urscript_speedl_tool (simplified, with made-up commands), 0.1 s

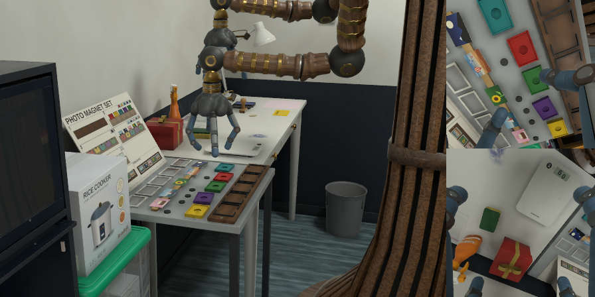R -10 329 2039, 0 100 0, -53 0 -85, 195, tips 0 -110 179, 109 0 179, 0 109 179, -109 0 179. L -38 496 1595, -1 100 0, 100 1 9, 74, tips 0 51 179, 146 0 158, 0 -43 179, -146 0 158. Base. Camera 631, 0 30 95, 100 0 0

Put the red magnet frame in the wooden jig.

right: speedl(in_tool([0.000, 0.000, 0.000, 0.00, 0.00, 0.00]), a=5)
right: rq_move(0)
right: set_thumb([0.000, 0.000, 0.000])
right: set_index([0.000, 0.000, 0.000])
right: set_middle([0.000, 0.000, 0.000])
right: set_ring([0.000, 0.000, 0.000])
left: speedl(in_tool([0.052, 0.070, 0.069, -0.07, -0.06, 0.54]), a=5)
left: rq_move(171)
left: set_thumb([0.000, 0.054, -0.010])
left: set_index([0.000, 0.000, 0.000])
left: set_middle([0.000, 0.030, -0.020])
left: set_ring([0.000, 0.000, 0.000])
set_base([0.000, 0.000, 0.00])
